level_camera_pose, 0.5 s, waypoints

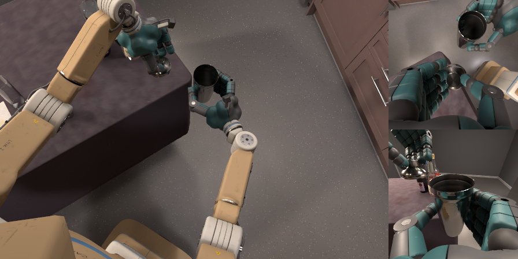R 92 1032 561, -42 21 88, 90 0 43, 69, tips 0 -51 180, 43 44 184, 14 44 184, -14 44 184, -43 44 184. L -73 927 607, 34 94 4, 11 0 -99, 30, tips 0 31 180, 43 -25 183, 14 -25 183, -14 -25 183, -43 -25 183. Camera 1225, 5 93 36, 100 -5 0
R523758390458521588590500543069t500500500i500500500m500500500r500500500l500500500 L482732402534594504511500401030t500500500i500500500m500500500r500500500l500500500

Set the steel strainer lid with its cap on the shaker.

R523758390458521588590500543054t500524496i500489499m500489499r500489497l500489499 L506719396535594502506500400015t500491497i500504499m500504499r500504499l500504499
